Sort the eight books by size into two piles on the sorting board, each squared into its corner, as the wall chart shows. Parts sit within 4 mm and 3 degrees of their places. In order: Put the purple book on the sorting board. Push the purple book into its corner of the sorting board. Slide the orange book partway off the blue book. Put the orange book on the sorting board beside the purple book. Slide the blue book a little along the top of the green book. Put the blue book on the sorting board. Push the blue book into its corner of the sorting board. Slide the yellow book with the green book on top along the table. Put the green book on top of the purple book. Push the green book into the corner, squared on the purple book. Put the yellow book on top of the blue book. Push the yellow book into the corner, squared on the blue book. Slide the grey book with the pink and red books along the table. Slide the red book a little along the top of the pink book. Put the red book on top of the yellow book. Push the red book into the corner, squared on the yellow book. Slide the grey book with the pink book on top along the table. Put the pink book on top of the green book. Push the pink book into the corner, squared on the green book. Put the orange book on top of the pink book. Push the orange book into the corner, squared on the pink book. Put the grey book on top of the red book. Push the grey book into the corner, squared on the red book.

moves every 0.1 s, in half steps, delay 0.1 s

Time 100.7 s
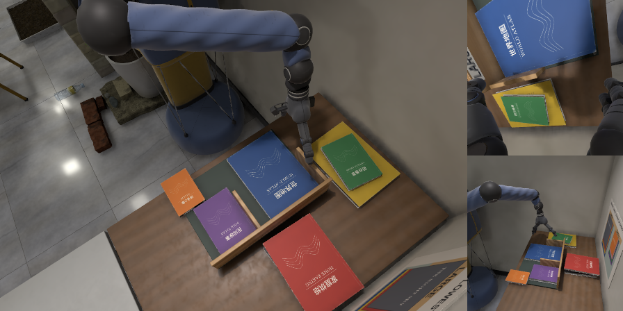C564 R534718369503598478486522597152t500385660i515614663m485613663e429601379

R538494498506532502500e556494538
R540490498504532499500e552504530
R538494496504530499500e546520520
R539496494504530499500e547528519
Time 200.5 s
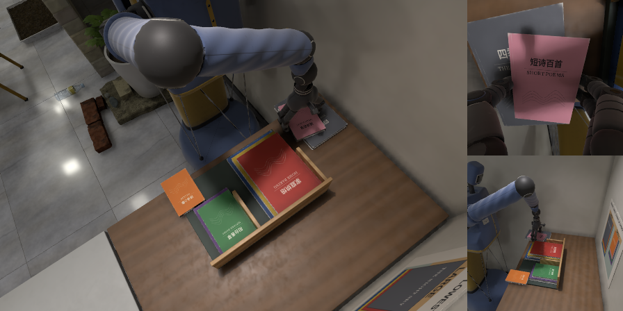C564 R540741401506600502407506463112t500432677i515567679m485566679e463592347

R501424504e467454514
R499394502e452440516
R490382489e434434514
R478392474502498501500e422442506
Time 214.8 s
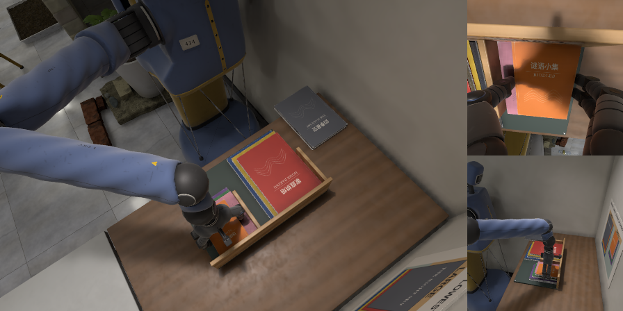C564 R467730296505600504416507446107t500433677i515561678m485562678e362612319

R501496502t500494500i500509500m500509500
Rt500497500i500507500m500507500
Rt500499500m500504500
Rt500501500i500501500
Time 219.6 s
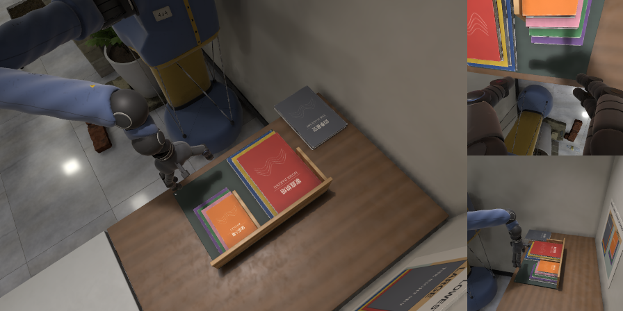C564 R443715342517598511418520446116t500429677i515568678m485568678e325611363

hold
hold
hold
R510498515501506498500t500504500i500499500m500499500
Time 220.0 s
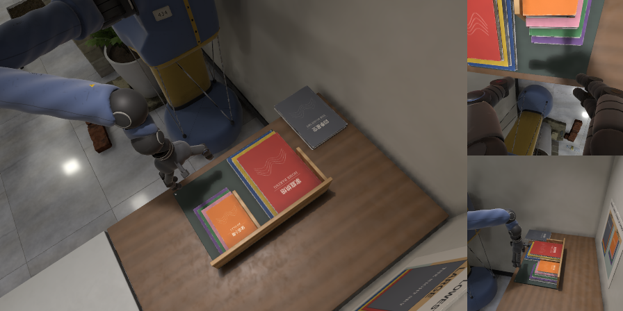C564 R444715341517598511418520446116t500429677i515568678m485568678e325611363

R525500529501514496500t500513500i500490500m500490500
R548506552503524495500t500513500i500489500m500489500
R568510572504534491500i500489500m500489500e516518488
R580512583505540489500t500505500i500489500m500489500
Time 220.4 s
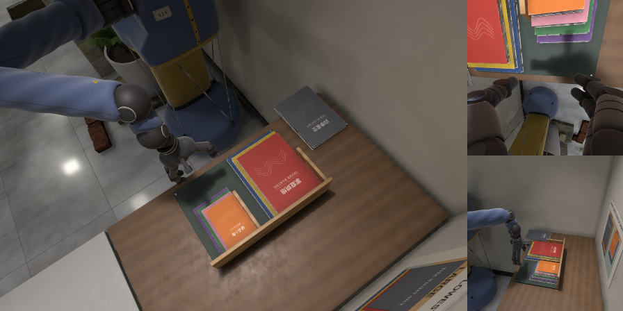C564 R451717349521597510412523458096t500441677i515560678m485560678e328613361

R584510590506542485500i500489500m500489500
R586510591504544485500t500504500i500489500m500489500e536522482
R587512593502544484500t500506500i500488500m500488500e552510485
R589512594502544484500t500509500i500490500m500490500e568506485
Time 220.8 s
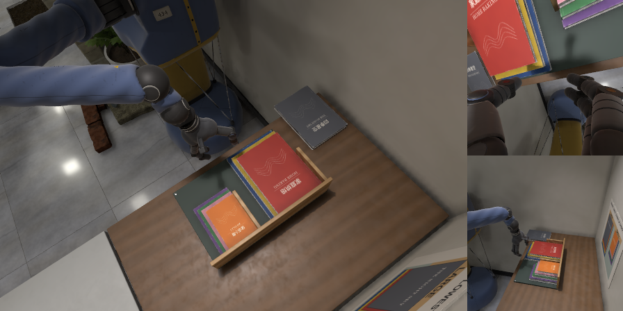C564 R467719365531595505406531484082t500444677i515549678m485549678e335615358

R587512593500544484500t500511500i500495500m500495500e584504487
R587512593500544485500t500511500i500496500m500496500e604496490
R587512595500544485500t500505499i500494499m500494499e625488498
R580512587497540487500t500502500i500498500m500498500e631500499
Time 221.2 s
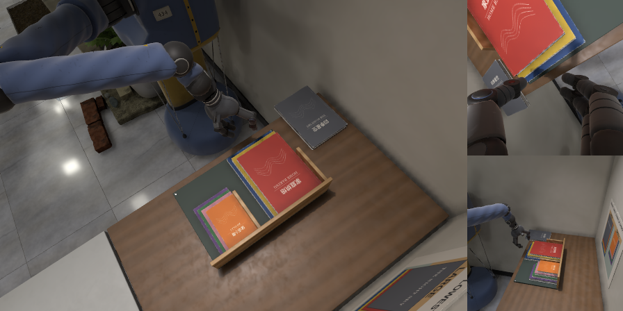C564 R489723386540591491411541519061t500457677i515540679m485540678e363612356

R572510579495536488500t500505499i500496499m500496499
R566510573497534489500t500502500i500502500m500502500
R563508568496532491500
R559508565494530490500
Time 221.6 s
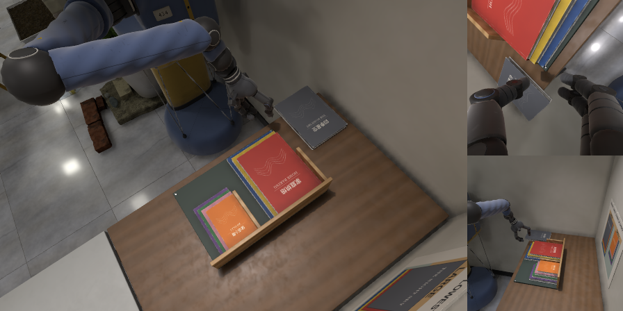C564 R505725402543587477423549541054t500460676i515537678m485537678e393610361

R558508563494528492500m500501500e640474556
R558508563494528492500e643474569
R558508563493528494500e640480574
R555508560493528494500e635486583
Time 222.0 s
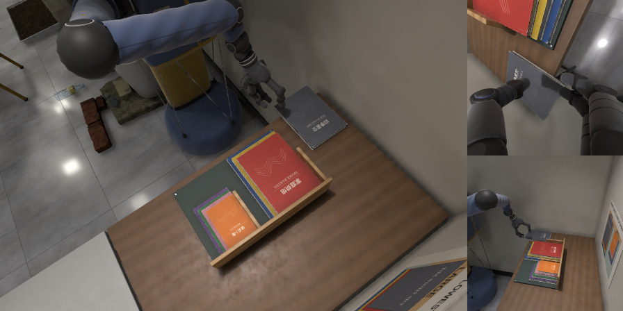C564 R516727413542584466435554553056t500460676i515539678m485539678e417605371

R555508560493530494500e631490590
R555508560493528494500e623496597
R548508552495524497500e599486594
R535504538495518497500e572468589
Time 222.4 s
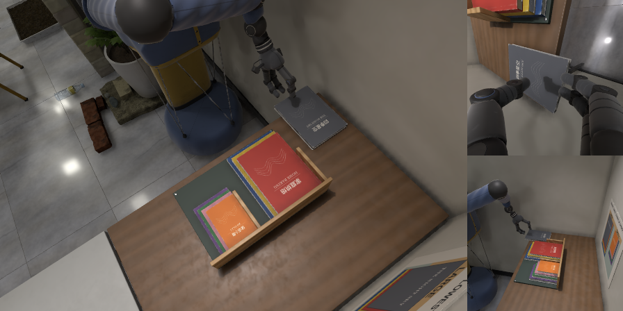C564 R529729426537580453451560564056t500460676i515539678m485539678e450601395

R521500524497510497500e542464569
R509498513498504499500e518472542
Re504484518
hold
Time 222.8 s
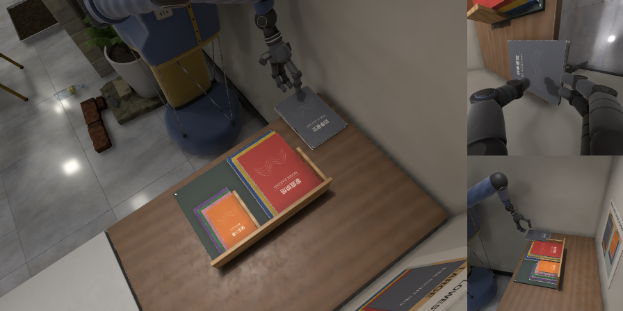C564 R533730430534579448456562565056t500460676i515539678m485539678e456595407

hold
hold
hold
hold
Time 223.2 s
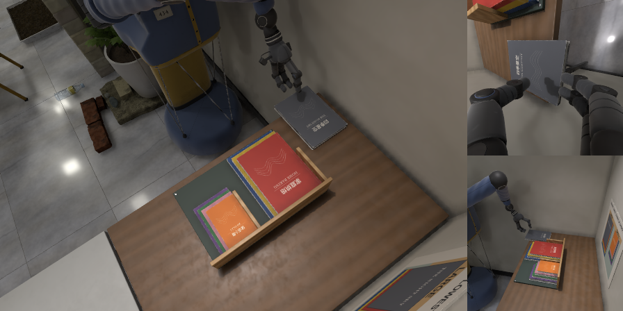C564 R533730430534579449456562565056t500460676i515539678m485539678e456594407

hold
R497500503
R495500503
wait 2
R501502502t500499500i500501500m500501500
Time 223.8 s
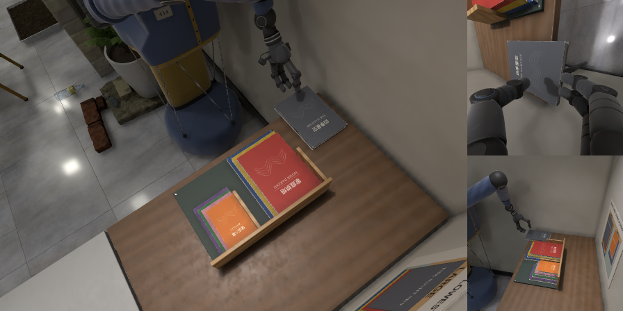C564 R533730430534579449456562565056t500460676i515539678m485539678e456594406

R502518501t500498500i500503500m500503500e509498513
R504536499e519508515
R506554500i500502500m500502500e528534505
R507566496500502500500
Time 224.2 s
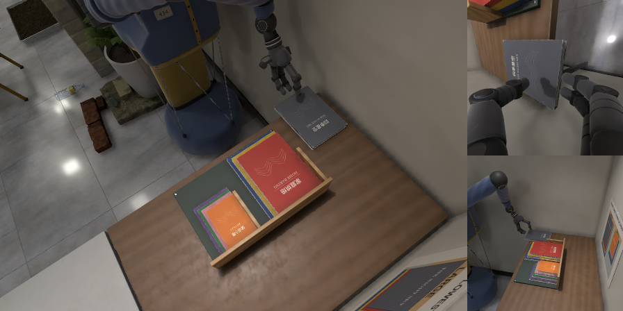C564 R534738430534579448456562565060t500458676i515541678m485541678e460597409

R515552481
R523530469
R524510465
R520500470
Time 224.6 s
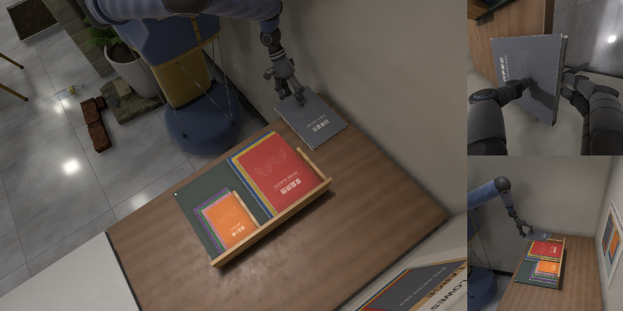C564 R538746424533579448457562566060t500458676i515541678m485541678e462604406

R511496482
hold
hold
Rt500504500i500496500m500496500
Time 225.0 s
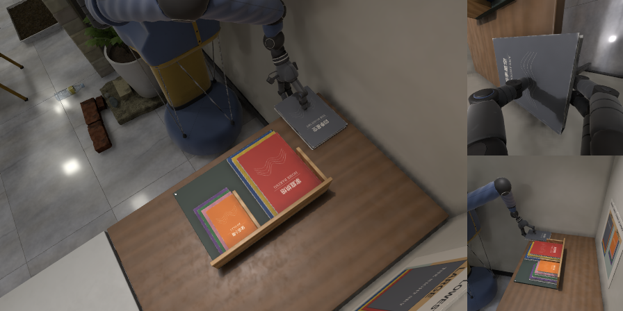C564 R539746421533579448457562566060t500458676i515541678m485541678e461605404

R501498502i500495500m500495500
Rt500504500
R499498502t500504500i500495500m500495500
Rt500504500i500501500m500501500
Rt500504500i500501500
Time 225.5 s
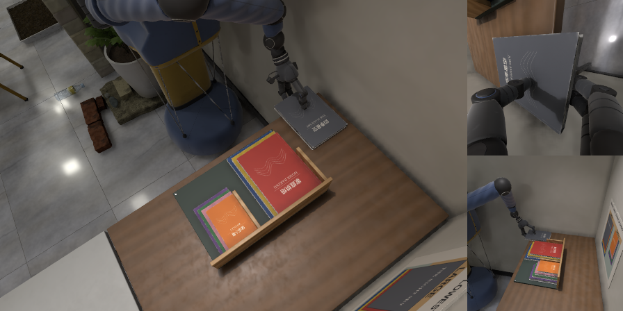C564 R539746421534579448457562566050t500464676i515537678m485537678e461605404

Rt500504500
Rt500504500
Rt500504500
Rt500499500i500499500m500499500
Rt500508498i500492499m500492499
Rt500517495i500485497m500485497
Rt500524492i500481496m500481496
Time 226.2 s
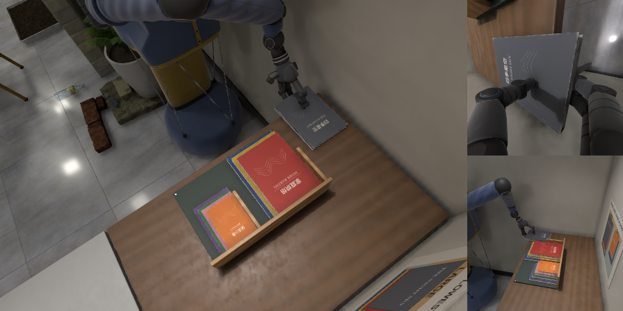C564 R539746421534579448457562566042t500470676i515535678m485535677e461605404

Rt500520493i500483496
Rt500522492i500482496m500483496
hold
Ri500485497m500486497
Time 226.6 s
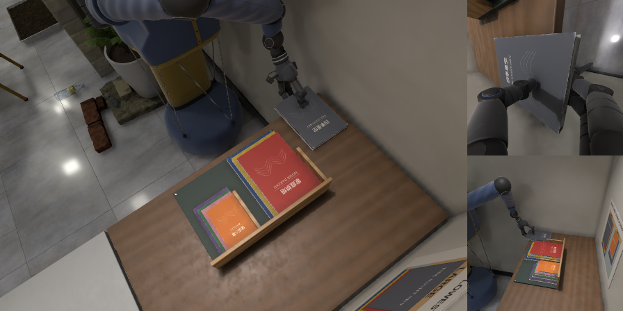C564 R539746421534577447458563565035t500473675i515530676m485530676e462605405

Ri500486497
R499496504500500500500
R496490509497500497500
R493484513495500497500
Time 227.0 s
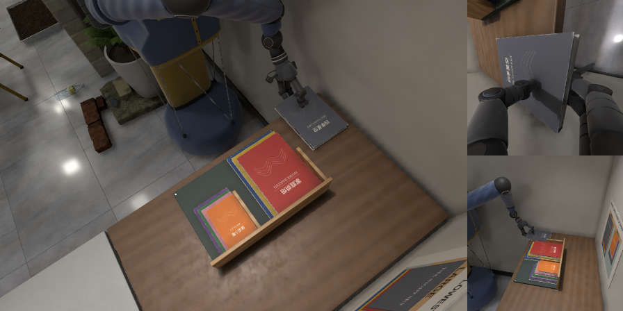C564 R539745422536575445459566563030t500476674i515528676m485529676e463604407

R492482514493500494500t500520494i500485497m500486497e511484528
R492478514489500493500e518484536
R493474511487500493500i500484496m500484496e519486538
R496464507486500492500t500516494i500483495m500483495
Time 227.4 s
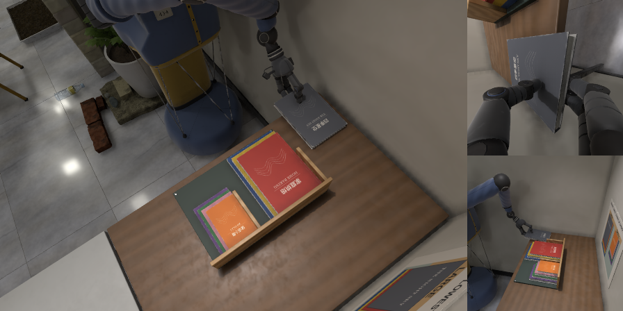C564 R538740424541567438463574556020t500483673i515525677m485526677e468600417

R499452502486500492500t500516494i500482494m500483495
R505432495487502493500
R509420488489502493500t500517494i500484495m500485496
R514412477493500496500
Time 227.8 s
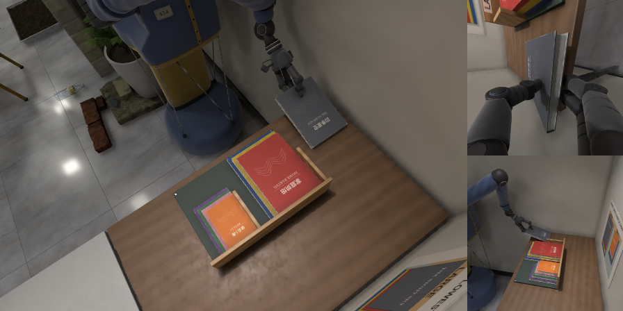C564 R539727422544559432468581549014t500484674i515521676m485521676e467593423

R521408466t500518492i500485495m500486496e446448478
R528406458499500498500e439432494
R528406456t500519491i500485496m500486496e441424513
R520398472e440432509
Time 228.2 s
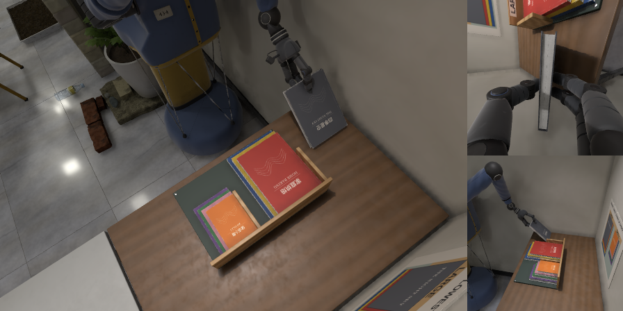C564 R545708413545558431468582548014t500484676i515520676m485520676e455578423

R509390488e436442498
R498382493t500522489i500486496m500487496e431442496
R488380489e425444493
R467398460e414454471
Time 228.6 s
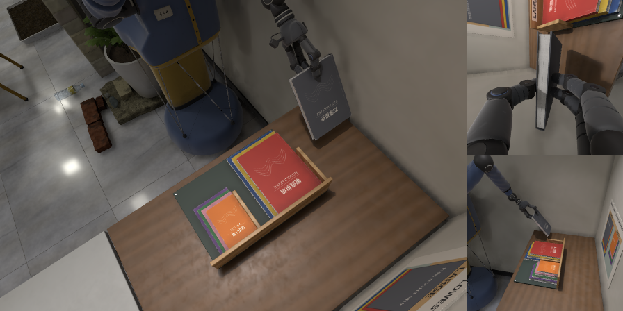C564 R545684410545558432468581549014t500483676i515520676m485520676e439565422

R447428428e404470448
R431464407e402490431
R425488400e406504424
R425500400e409512422
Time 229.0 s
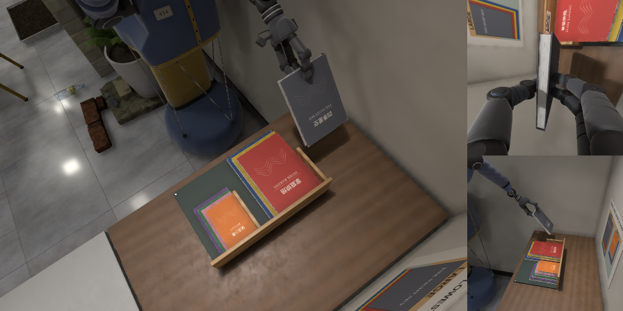C564 R531675392545558432468581549014t500483676i515520676m485520676e417561408

R425504402496500499500e406518426
R426504404e401524427
R425506402e397528427
R428504405e397530434
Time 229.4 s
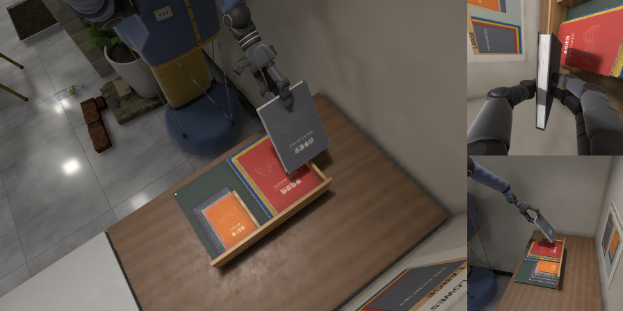C564 R515677369545558432468582548014t500483676i515520676m485520676e395565393

R434504414e400536439
R452500440e422544444
R472498466
R489496487
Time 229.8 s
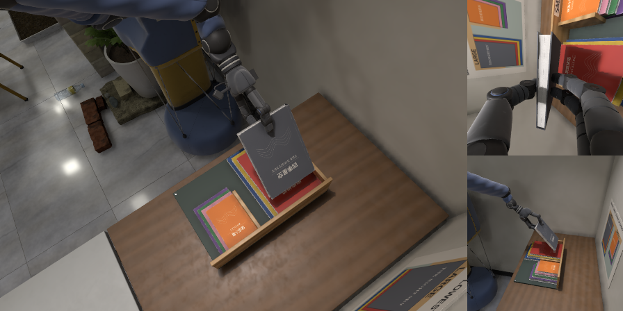C564 R503679355545558432468581548014t500483676i515520676m485520676e378572382

R499494498
R499494502497500497500
hold
hold
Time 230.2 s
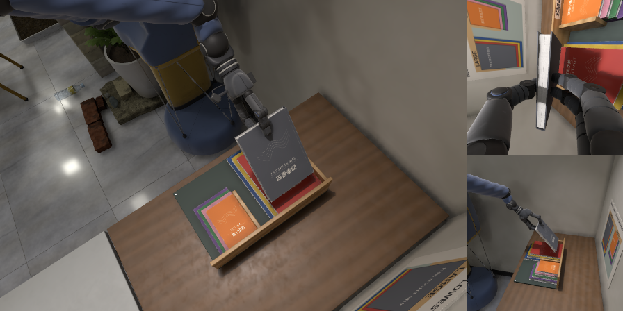C564 R503679354545557432468582548014t500483676i515520676m485520676e377573381

hold
hold
hold
R503494505
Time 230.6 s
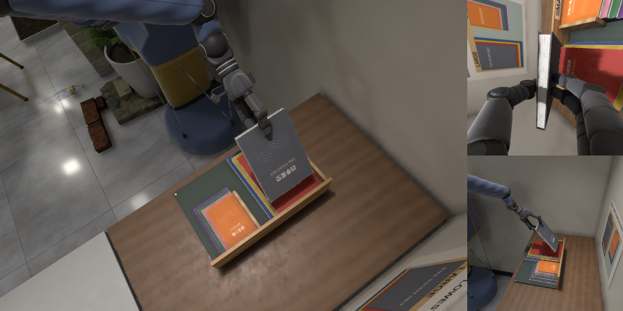C564 R503679354545557432468582548014t500483676i515520676m485520676e377573381

hold
hold
R501494504
hold
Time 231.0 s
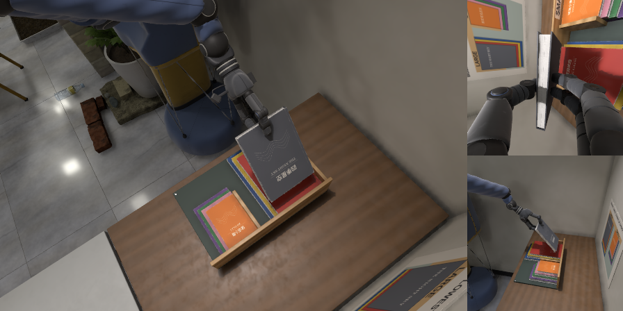C564 R503679354545557432468582548014t500483676i515520676m485520676e377573381

Rt500523488i500487496m500488497
R498502506
R496518509
R495538511
R495554511e526526480
